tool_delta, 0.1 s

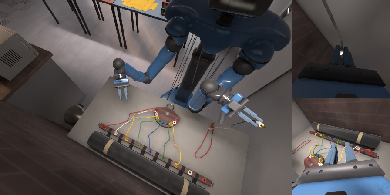R -155 775 365, 14 42 -89, -99 0 -16, 27. L 425 516 139, 64 -9 -76, 55 -64 54, 14. Base. Camera 1080, -1 90 43, 100 1 0

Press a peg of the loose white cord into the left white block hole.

R500500500 L500500500500500500486 B500500500
